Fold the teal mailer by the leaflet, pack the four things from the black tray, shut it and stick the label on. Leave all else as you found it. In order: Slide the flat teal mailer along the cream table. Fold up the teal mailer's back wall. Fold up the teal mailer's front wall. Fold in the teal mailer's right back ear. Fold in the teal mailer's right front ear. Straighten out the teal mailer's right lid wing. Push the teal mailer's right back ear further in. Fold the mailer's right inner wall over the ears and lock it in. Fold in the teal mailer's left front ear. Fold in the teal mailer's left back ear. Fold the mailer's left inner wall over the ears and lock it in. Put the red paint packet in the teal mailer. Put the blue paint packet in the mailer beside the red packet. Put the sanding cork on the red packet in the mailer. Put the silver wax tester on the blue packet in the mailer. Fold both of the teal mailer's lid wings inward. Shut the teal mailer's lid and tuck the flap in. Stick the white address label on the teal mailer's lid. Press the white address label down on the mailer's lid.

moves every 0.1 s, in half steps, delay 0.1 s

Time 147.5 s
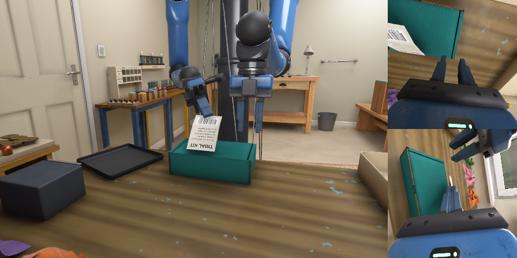C515 R510535412523545414483415451000e485508540 L534540389499600497594500465030e572501458

R503528502
R503530506502500501500
R506532513 L496504500
R510530515 L467514509
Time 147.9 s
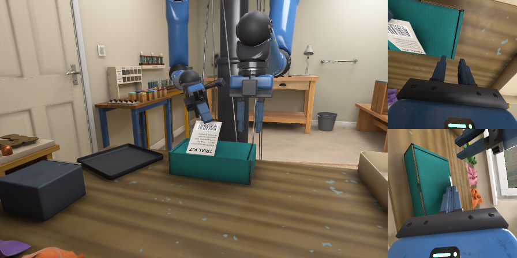C515 R511541414523546414483415449000e485508541 L534540389499600497594500465030e573501458

R510530515 L436524518503498499500
R506532513 L421526523
R506534510 L420526522
R508534507 L422530522502498501500
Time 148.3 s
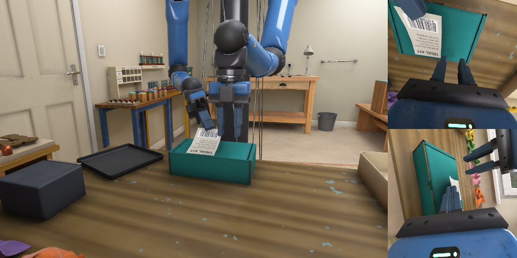C515 R512547417523546414483415450000e484508543 L520545394500600498594500466030e568499458

R508532502 L428532520
R506520501 L450540517
L473548510
L491544504
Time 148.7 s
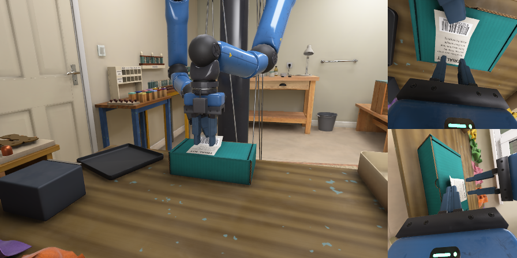C515 R512552418523546414483415450000e483508543 L506552398500600498594500467030e561497458

R505504499503500499516 L500530500
L502516497
hold
R505504499500500500500
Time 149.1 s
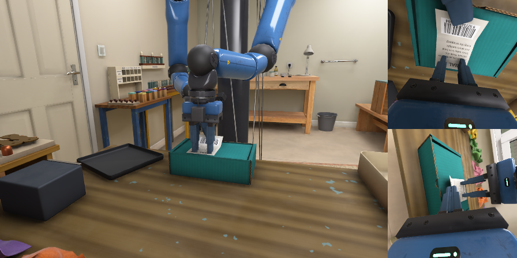C515 R512552418523547414482416449002e483508543 L505556399499600498594500467030e560496458

hold
hold
R503500499
R503498515
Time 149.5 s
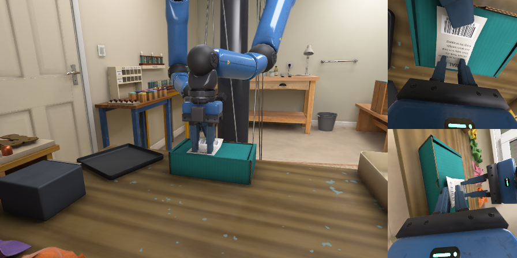C515 R512552419523546414483415450016e483508543 L505556399499600498594500467030e560496458

R500496532500500500534
R490488541
R476478541 L503510499
R457468537 L507498509
